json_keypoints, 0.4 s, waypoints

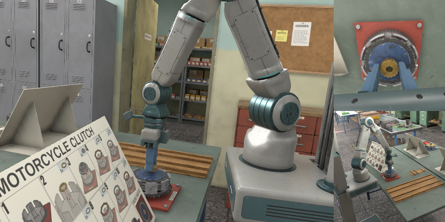R 407 34 97, 1 0 -100, -7 -100 0, 34. Base. Camera 271 859 415, 12 -98 -17, -99 -13 8
{"arm": {"points": [406.0, 34.2, 217.0, 409.0, 61.5, 97.0, 404.9, 7.2, 97.0]}, "base": [0.0, 0.0, 0.000]}

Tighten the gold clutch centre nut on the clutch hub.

{"arm": {"points": [404.1, 35.1, 217.0, 423.1, 47.6, 97.0, 386.9, 20.5, 97.0]}}
